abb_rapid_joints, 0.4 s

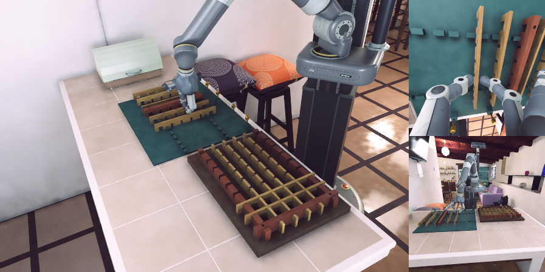R joints 42 43 -10 99 -19 42 69, 398 -477 90, -11 -16 -98, -53 -82 20, 12, tips 0 -19 176, 30 124 157, 0 17 178, -30 125 157. Torso joints 862. Base. Camera 1379 244 794, -68 -45 -58, -51 86 -6
MoveAbsJ [42.0,42.9,-9.7,98.6,-18.6,42.2,69.1], vmax, fine, tool0;
g_MoveTo 12.5;
Set_thumb [0.0,-19.0,175.9];
Set_index [30.3,124.3,157.3];
Set_middle [0.0,16.8,178.1];
Set_ring [-30.3,125.0,156.7];
Set_torso [862.0];
Set_base [0.0,0.0,0.0];

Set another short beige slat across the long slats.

MoveAbsJ [42.8,44.9,-9.8,97.7,-18.1,40.4,69.1], vmax, fine, tool0;
g_MoveTo 13.3;
Set_thumb [0.0,-19.5,176.4];
Set_index [30.3,124.6,157.1];
Set_middle [0.0,17.4,178.2];
Set_ring [-30.3,124.4,157.0];
